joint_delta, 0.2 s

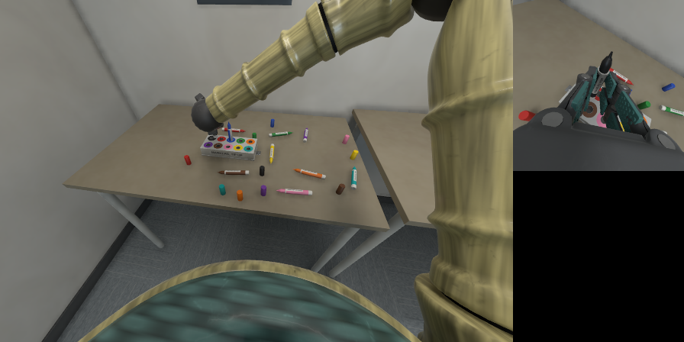R joints 132 0 58 109 -124 -50 112, 717 278 152, 77 31 -57, 37 -93 -1, 17. Torso joints 449. Base. Camera 129 13 518, 68 10 -72, 14 -99 0

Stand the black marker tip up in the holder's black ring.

R470469492468432483537483 B500500500
